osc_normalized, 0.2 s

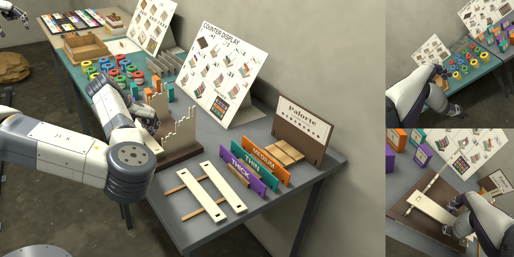R 488 -276 64, -4 -8 -100, 93 -36 -1, 29, tips 15 24 124, 23 68 125, 6 68 125, -10 43 56, -22 42 51. L 482 395 273, 16 -7 -98, -91 37 -18, 76, tips 15 -1 125, 24 -92 125, 6 -92 125, -10 -40 66, -21 -39 59. Base. Camera -48 -876 664, 64 48 -59, 60 -80 0

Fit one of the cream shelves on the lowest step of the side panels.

[0.000, 0.000, 0.000, 0.000, 0.000, 0.000, 0.70, -0.008, -0.049, 0.013, 0.003, 0.026, 0.003, 0.004, 0.021, 0.004, 0.000, 0.000, 0.000, 0.000, 0.000, 0.000, 0.000, 0.000, 0.000, 0.000, 0.000, 0.000, -0.58, 0.000, 0.000, 0.000, 0.000, 0.000, 0.000, 0.000, 0.000, 0.000, 0.000, 0.000, 0.000, 0.000, 0.000, 0.000, 0.000, 0.000, 0.000]
